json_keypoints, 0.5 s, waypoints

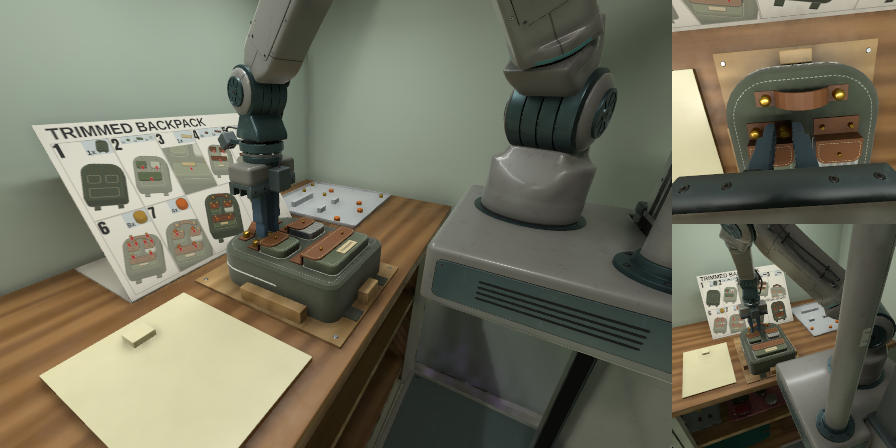R 450 222 96, 0 0 -100, 2 -100 0, 18. Base. Camera 94 587 324, 46 -79 -40, -86 -52 3
{"arm": {"points": [449.9, 221.7, 215.8, 449.6, 240.9, 95.8, 450.4, 202.6, 95.8]}, "base": [0.0, 0.0, 0.000]}

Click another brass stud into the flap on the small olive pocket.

{"arm": {"points": [449.1, 222.1, 221.2, 448.9, 232.2, 101.2, 449.4, 211.8, 101.2]}, "base": [0.0, 0.1, 0.000]}
